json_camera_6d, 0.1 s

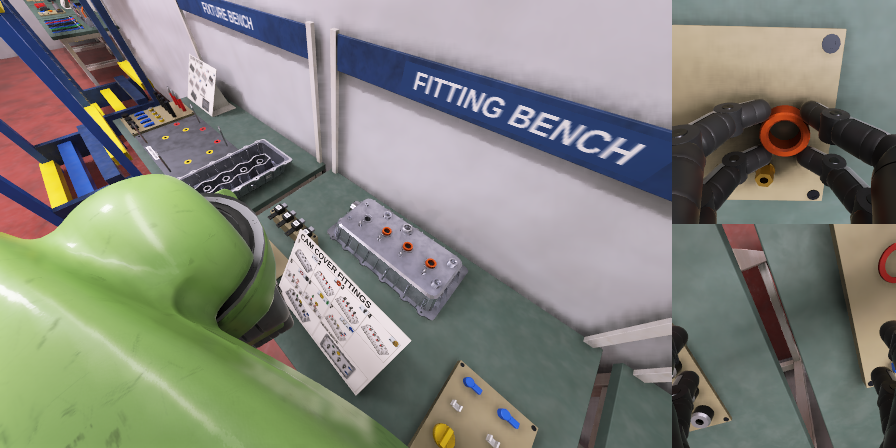R 461 612 337, 0 60 80, -45 -71 54, 126, tips 18 -74 147, 18 74 147, -18 74 147, -18 -74 147. L -376 81 946, 0 60 80, -70 -57 43, 19, tips 18 18 146, 18 -17 146, -18 -16 146, -18 17 146. Base. Head 38 53. Camera 806, 0 -60 -80
{"right": {"position": [0.461, 0.612, 0.337], "rotation": [-0.891, 0.364, -0.271, -0.454, -0.710, 0.539], "gripper": 0.126, "thumb": [0.018, -0.074, 0.147], "index": [0.018, 0.074, 0.147], "middle": [-0.018, 0.074, 0.147], "ring": [-0.018, -0.074, 0.147]}, "left": {"position": [-0.376, 0.081, 0.946], "rotation": [-0.715, 0.559, -0.420, -0.699, -0.572, 0.428], "gripper": 0.019, "thumb": [0.018, 0.018, 0.146], "index": [0.018, -0.017, 0.146], "middle": [-0.018, -0.016, 0.146], "ring": [-0.018, 0.017, 0.146]}, "base": [0.000, 0.000, 0.000], "head": [0.662, 0.925]}

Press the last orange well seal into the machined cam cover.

{"right": {"position": [0.461, 0.612, 0.337], "rotation": [-0.891, 0.364, -0.271, -0.454, -0.710, 0.539], "gripper": 0.126, "thumb": [0.018, -0.074, 0.147], "index": [0.018, 0.074, 0.147], "middle": [-0.018, 0.074, 0.147], "ring": [-0.018, -0.074, 0.147]}, "left": {"position": [-0.376, 0.081, 0.947], "rotation": [-0.715, 0.559, -0.420, -0.699, -0.572, 0.428], "gripper": 0.004, "thumb": [0.018, 0.010, 0.143], "index": [0.018, -0.003, 0.141], "middle": [-0.018, -0.002, 0.141], "ring": [-0.018, 0.004, 0.141]}, "base": [0.000, 0.000, 0.000], "head": [0.659, 0.924]}
